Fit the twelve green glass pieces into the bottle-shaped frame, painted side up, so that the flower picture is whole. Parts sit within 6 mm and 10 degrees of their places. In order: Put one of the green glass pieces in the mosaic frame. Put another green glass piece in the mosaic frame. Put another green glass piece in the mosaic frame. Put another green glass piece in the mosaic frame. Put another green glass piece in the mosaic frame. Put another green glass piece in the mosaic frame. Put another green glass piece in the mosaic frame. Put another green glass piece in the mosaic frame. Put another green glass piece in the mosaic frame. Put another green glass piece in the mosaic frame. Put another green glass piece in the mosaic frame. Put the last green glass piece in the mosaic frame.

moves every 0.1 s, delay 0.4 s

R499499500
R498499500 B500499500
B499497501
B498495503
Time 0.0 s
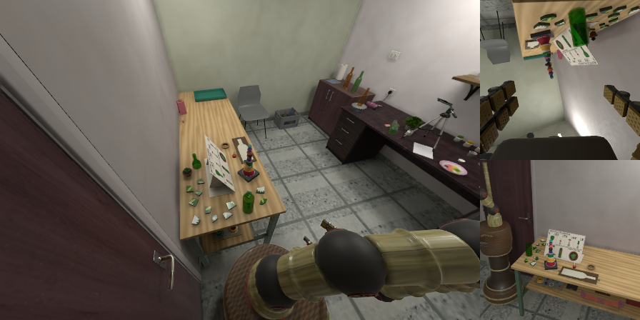C545 R585694328443516581418486445132e605581272

B496493504
B495490505
B495487506
B494484508
B492482509
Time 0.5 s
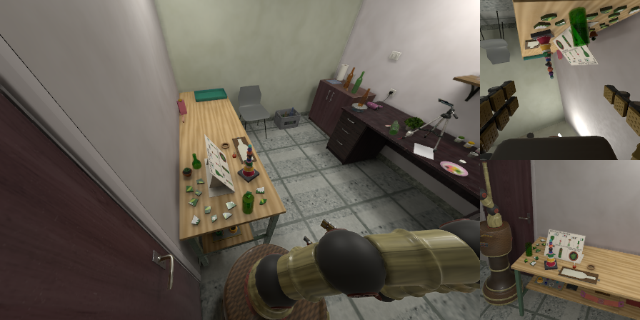C545 R586694328443516581418486445132e606581272

B491480510
B491478511
B490475512
B489473513
B488471514
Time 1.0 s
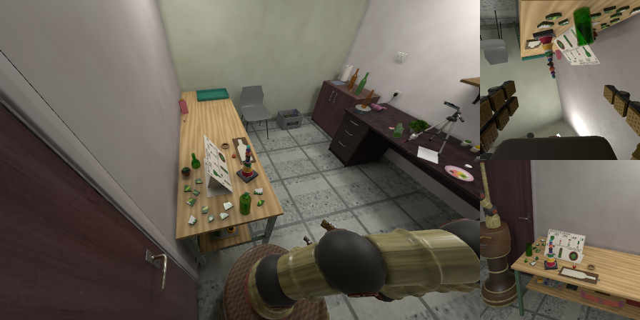C545 R586694328443516581418486445132e606582272

B487469515
B486467516
B486466517
B485464517
B484463518
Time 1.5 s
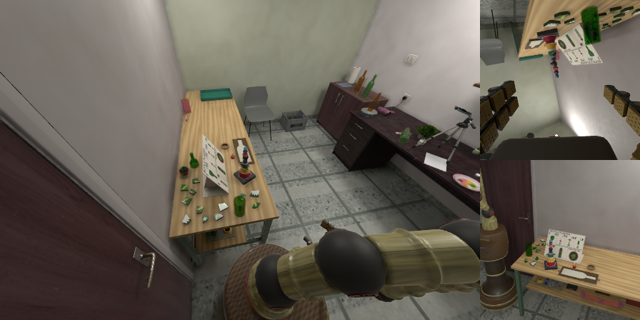C545 R586694328443516581418486445132e606581272

B484461519
B484460520
B483459520
B482458520
B482457521
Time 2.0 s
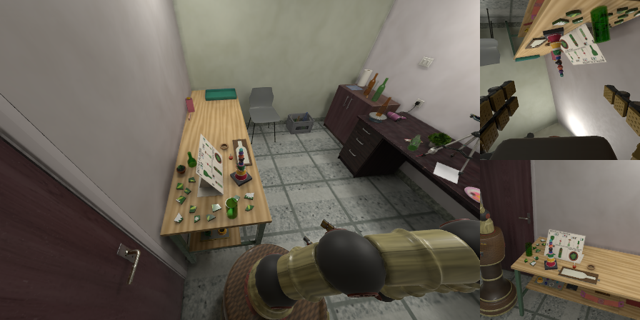C545 R585694328443516581418486445132e603581271

B482456521
B482456521
B482456522
B482455522
B482455522
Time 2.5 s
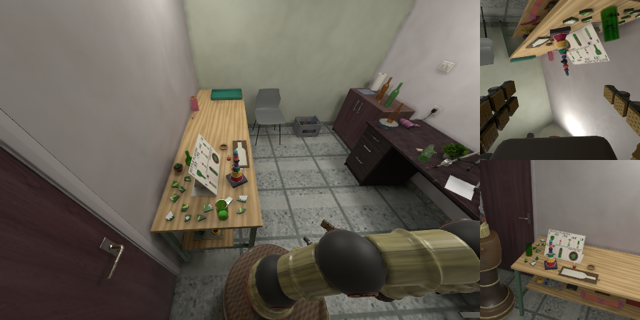C545 R585694328443516581418486445132e606581272

B482456521
B482456521
B482456521
B482457521
B483458521
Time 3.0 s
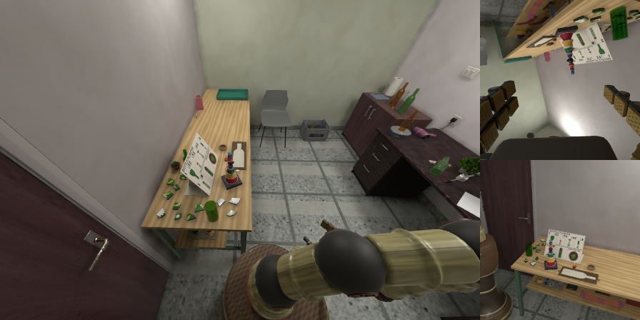C545 R585694328443516581418486445132e605581272

B483458520
B483459520
B484461519
B485462519
B485463518
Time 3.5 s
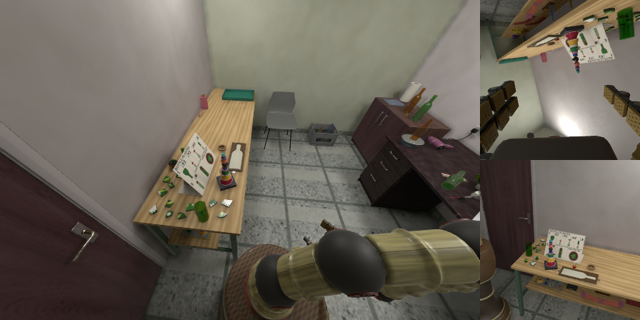C545 R585694328443516581418486445132e605581272

B485465517
B486467516
B487469515
B488470514
B489472514
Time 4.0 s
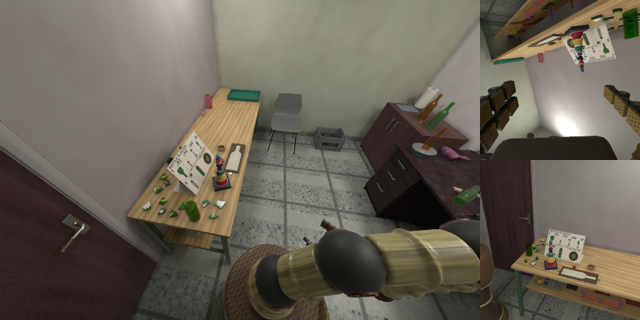C545 R585694328443516581418486445132e603581271

B489475513
B490477511
B491479510
B492481509
B493484508
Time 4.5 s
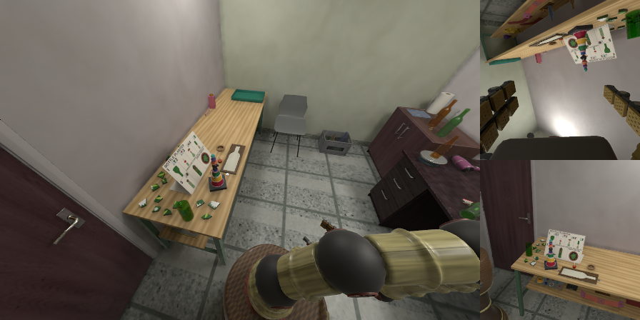C545 R585694328443516581418486445132e604581271

B494486507
B495489506
B497491504
B498494503
B498496502
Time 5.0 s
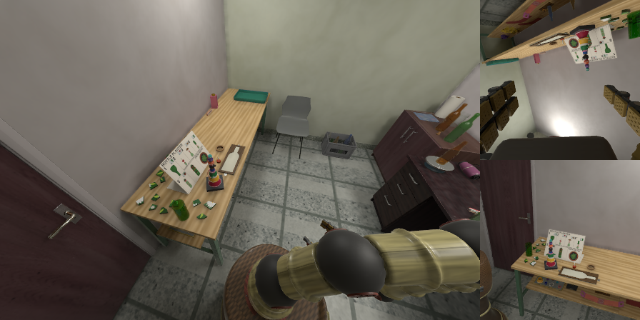C545 R585694328443516581418486444132e605581272

hold
hold
hold
hold
hold
